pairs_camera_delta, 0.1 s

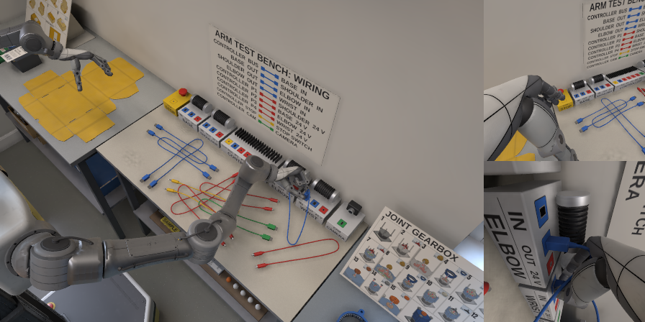R 232 120 1409, 62 77 13, 69 -62 39, 2, tips 16 38 134, 17 63 135, 7 49 68, -11 47 60. L -544 -299 1408, 31 79 53, -70 56 -43, 104, tips 9 10 133, 25 -112 135, 6 -113 135, -11 -113 131. Base. Camera 2058, 0 -61 -79

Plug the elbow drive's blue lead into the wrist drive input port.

R: position x=+2 y=+7 z=+6 rotation rx=-0.1 ry=-0.2 rz=+0.2 grip=-2 thumb thumb_x=+4 thumb_y=+36 thumb_z=-17 index index_x=+7 index_y=-34 index_z=-17 middle middle_x=+0 middle_y=+0 middle_z=+0 ring ring_x=+0 ring_y=+0 ring_z=+0 | L: position x=+2 y=+0 z=+1 rotation rx=+0.0 ry=-0.1 rz=+0.1
